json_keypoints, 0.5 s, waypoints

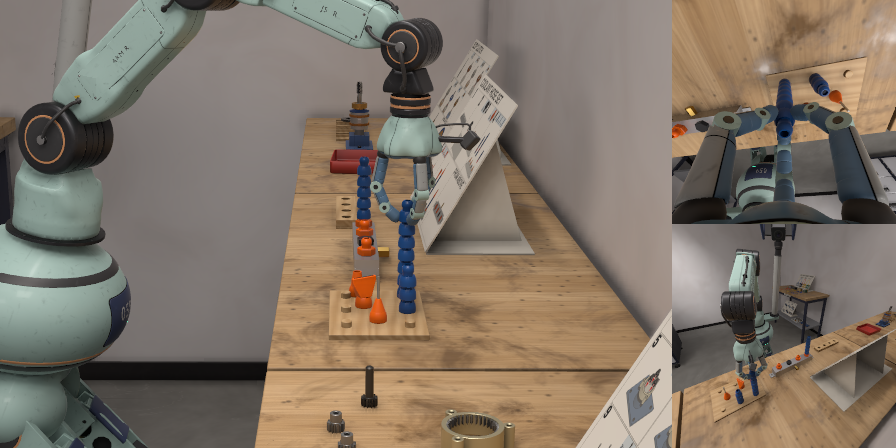R 523 -227 1001, -1 0 -100, -65 -76 0, 17, tips 0 -16 146, 15 9 146, -14 9 146. Base. Camera 405 -1854 1410, 1 97 -25, 100 -1 0
{"arm": {"points": [523.9, -227.9, 1120.7, 535.2, -213.1, 1000.7, 510.9, -241.5, 1000.7], "thumb": [0.0, -16.0, 145.7], "index": [14.9, 8.5, 145.6], "middle": [-14.4, 8.7, 146.1]}, "base": [0.0, 0.0, 0.000]}

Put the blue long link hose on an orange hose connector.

{"arm": {"points": [519.2, -208.2, 1170.4, 530.2, -193.7, 1050.4, 506.4, -221.6, 1050.4], "thumb": [0.0, 11.5, 128.7], "index": [-16.6, -9.5, 120.1], "middle": [18.6, -12.3, 118.6]}, "base": [0.0, 0.1, 0.000]}
